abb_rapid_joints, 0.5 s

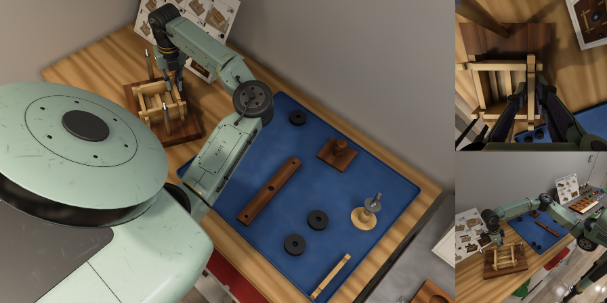R joints -3 108 -87 87 -73 94 27, 597 411 110, 0 0 -100, 89 -45 1, 18. Torso joints 611. Base. Camera 54 -348 1046, 42 39 -82, 70 -71 2
MoveAbsJ [-2.9,107.9,-87.1,86.7,-72.6,93.9,27.2], vmax, fine, tool0;
g_MoveTo 18.3;
Set_torso [610.7];
Set_base [0.0,0.0,0.0];

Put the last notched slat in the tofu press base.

MoveAbsJ [-3.0,109.0,-86.1,85.8,-71.6,95.2,26.8], vmax, fine, tool0;
g_MoveTo 23.1;
Set_base [-0.2,0.0,0.0];
